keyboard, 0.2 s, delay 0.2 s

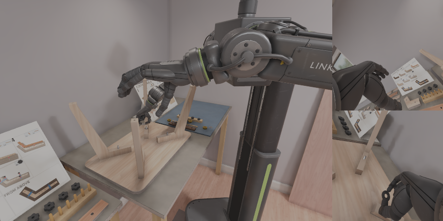R -136 479 920, 6 100 -5, -100 7 6, 9, tips 15 23 91, 15 53 92, 5 37 54, -8 34 48, -18 34 44. L -48 125 344, -51 85 12, 83 52 -20, 67, tips 12 1 105, 17 -79 106, 3 -79 105, -11 -79 102, -23 -80 90. Base. Camera 605, 0 39 92, 100 1 0

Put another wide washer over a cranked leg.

R> a38 f9 s38 i1 e3 j1 x9
